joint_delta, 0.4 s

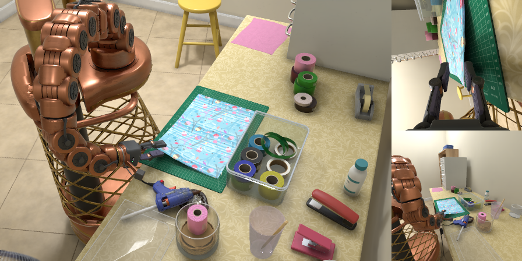R joints 119 22 0 23 -134 -28 -75, 87 -401 787, 93 18 -32, -31 -6 -95, 26. Torso joints 562. Camera -154 -1321 1770, 27 67 -69, 93 -37 0

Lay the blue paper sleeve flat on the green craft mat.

R541480491491476472552543
